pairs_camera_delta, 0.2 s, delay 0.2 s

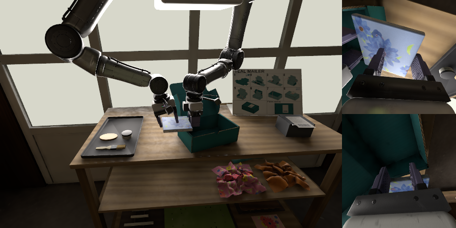R 103 31 765, 4 90 43, 11 43 -90, 45. L -11 31 748, 24 87 44, -96 27 1, 62. Base. Camera 480, -2 -90 -43

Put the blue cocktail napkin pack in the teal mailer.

R: position x=-4 y=-1 z=+0 rotation rx=-0.1 ry=-0.5 rz=+0.4 grip=-1 | L: position x=+4 y=-2 z=+2 rotation rx=+0.4 ry=+0.2 rz=-0.9 grip=-2 | base forward=-1 left=-3 turn_left=-0.3
